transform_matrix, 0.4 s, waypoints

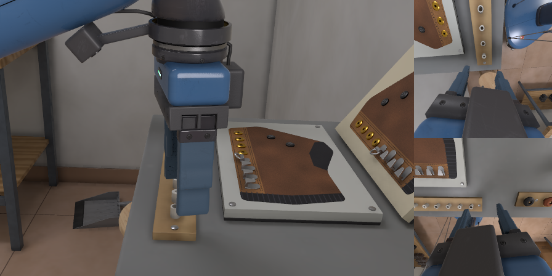R 439 -312 52, 1 0 -100, -2 -100 0, 60. L 511 27 58, 0 0 -100, -88 47 0, 60. Base. Camera 350 -703 266, 25 89 -38, 97 -24 5
right matrix: 1.000 -0.018 0.006 0.439 -0.018 -1.000 0.001 -0.312 0.006 -0.001 -1.000 0.052; gripper: 0.060
left matrix: -0.466 -0.885 -0.003 0.511 -0.885 0.466 0.000 0.027 0.001 0.002 -1.000 0.058; gripper: 0.060
base: 0.000 0.000 0.000

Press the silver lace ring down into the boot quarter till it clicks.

right matrix: 1.000 -0.014 0.002 0.433 -0.014 -1.000 -0.004 -0.319 0.002 0.004 -1.000 0.052
left matrix: -0.470 -0.882 -0.002 0.512 -0.882 0.470 0.001 0.028 0.001 0.002 -1.000 0.057
base: 0.000 0.000 -0.001
